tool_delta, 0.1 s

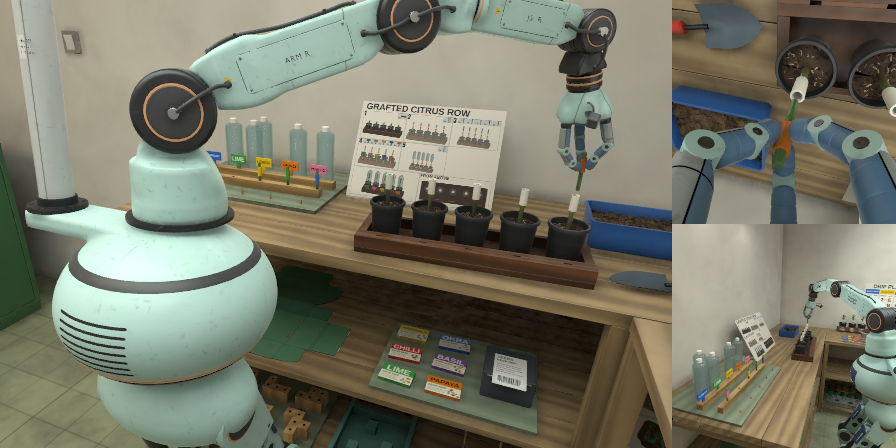R 501 240 912, 25 97 7, -69 12 72, 8, tips 0 -11 146, 11 6 146, -11 6 146. Base. Camera 474, 1 39 92, 100 -2 0

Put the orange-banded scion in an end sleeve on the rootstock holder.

R501500502500500500492t500505498i493496496m506496497 B500500500
